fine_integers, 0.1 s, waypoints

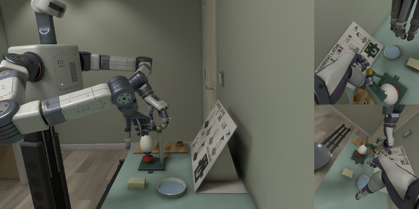R 532 -203 1032, 0 0 -100, -2 100 0, 96, tips 15 -12 123, 21 106 124, 4 106 125, -13 107 122, -28 104 102. L 559 10 1011, 0 0 -100, -97 26 0, 36, tips 15 -21 124, 24 -73 125, 6 -72 125, -10 -40 62, -22 -40 56. Base. Camera 853 -913 1340, -30 93 -24, 95 29 -6
53193,-20334,103166,271,-31383,55,9600,1504,-1205,12306,2110,10566,12423,397,10634,12532,-1253,10671,12162,-2814,10439,10221,55856,981,101120,-19139,24881,-7,3609,1536,-2134,12399,2404,-7252,12523,649,-7234,12498,-1003,-4043,6230,-2207,-3969,5590,0,0,0

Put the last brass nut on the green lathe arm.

53234,-20357,103133,239,-31401,44,9600,1492,-1200,12307,2112,10562,12425,393,10631,12533,-1256,10666,12164,-2815,10434,10224,55856,981,104120,-19278,24812,-7,3635,1543,-2147,12401,2401,-7261,12521,652,-7244,12495,-1004,-4047,6401,-2192,-4046,5758,-8,30,2
